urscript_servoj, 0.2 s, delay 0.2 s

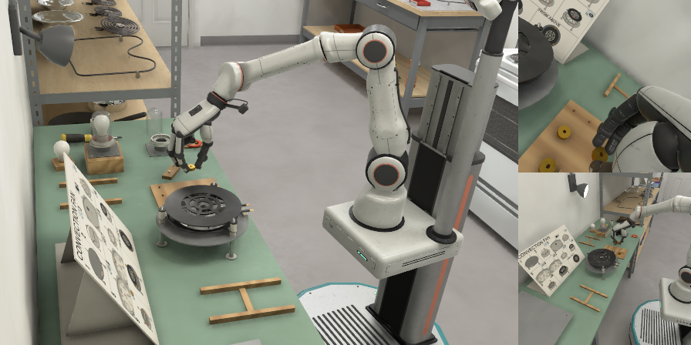R joints 42 9 108 25 46 -73, 549 -305 88, 0 2 -100, 100 -8 0, 18, tips 22 47 176, 34 86 178, 8 86 177, -15 60 80, -31 60 72. Torso joints 385. Base. Camera 1146 1112 919, -44 -76 -48, -88 47 8
servoj([0.7348, 0.1541, 1.8809, 0.4317, 0.7954, -1.2664])
rq_move(222)
set_thumb([0.022, 0.047, 0.176])
set_index([0.034, 0.086, 0.178])
set_middle([0.008, 0.086, 0.177])
set_ring([-0.015, 0.060, 0.080])
set_little([-0.031, 0.060, 0.072])
set_torso([0.385])
set_base([0.000, 0.000, 0.0000])

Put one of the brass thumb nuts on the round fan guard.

servoj([0.6349, 0.0288, 1.8712, 0.3343, 0.9525, -1.2592])
rq_move(249)
set_thumb([0.022, 0.058, 0.173])
set_index([0.033, 0.081, 0.176])
set_middle([0.009, 0.082, 0.176])
set_ring([-0.015, 0.061, 0.079])
